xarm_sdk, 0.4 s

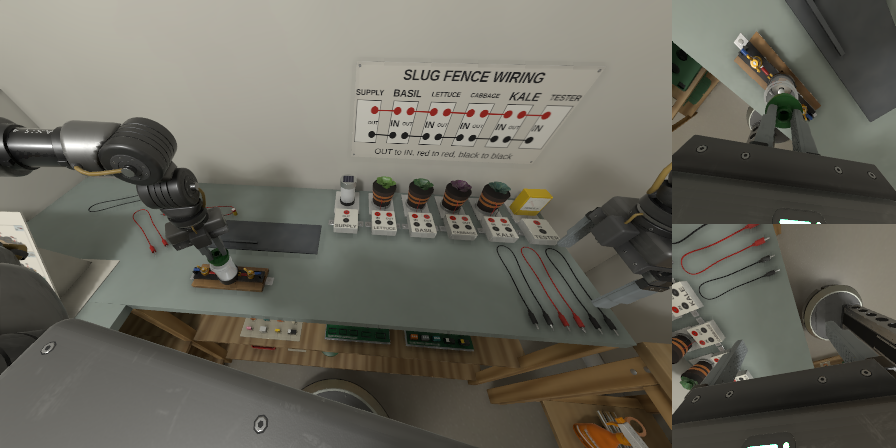R 428 -354 271, 0 0 -100, -100 -7 0, 110. L 364 395 142, 0 0 -100, 69 -73 0, 21. Base. Camera 126 20 617, 64 16 -75, 24 -97 0
right.set_servo_cartesian([427.8, -353.7, 271.0, -180.0, 0.2, -86.1])
right.set_gripper_position(850)
left.set_servo_cartesian([364.4, 395.0, 142.4, 179.9, -0.1, 43.3])
left.set_gripper_position(164)
base.move(0.0, 0.0, 0.0)

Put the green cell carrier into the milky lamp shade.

right.set_servo_cartesian([428.3, -354.4, 270.5, -180.0, 0.3, -86.1])
left.set_servo_cartesian([361.6, 400.5, 140.3, 179.9, -0.1, 42.7])
left.set_gripper_position(0)
